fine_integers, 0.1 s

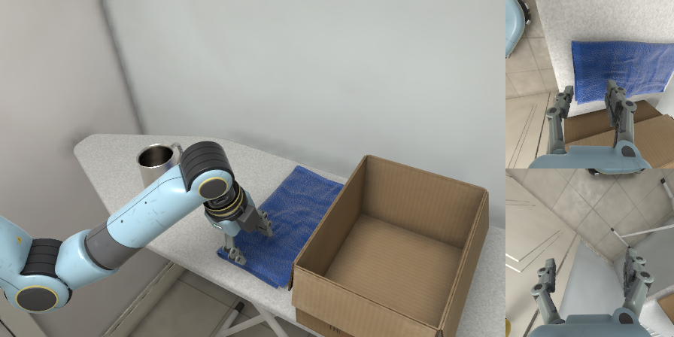R 516 -241 925, 0 0 -100, 0 100 0, 104. L 515 249 944, 22 14 -96, 73 64 26, 56. Camera 463 -265 1568, 11 75 -65, 97 -21 -9
51589,-24088,92532,0,-31411,5,10398,51526,24877,94366,12385,27090,3374,5596

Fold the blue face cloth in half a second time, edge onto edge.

51584,-24100,92526,-2,-31415,2,10400,51500,24768,93840,12504,27148,3370,5600
